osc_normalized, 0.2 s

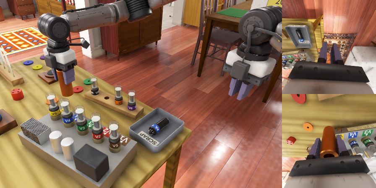R 566 -550 154, 1 -1 -100, -19 98 -1, 41. L 341 -42 222, 0 0 -100, 16 99 -1, 14. Base. Camera 850 70 519, -61 -55 -57, -68 73 2

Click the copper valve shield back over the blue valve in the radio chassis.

[0.028, 0.215, 0.219, 0.000, 0.000, 0.000, 0.29, 0.000, 0.000, 0.000, 0.000, 0.000, 0.000, 0.71, 0.000, 0.000, 0.000]
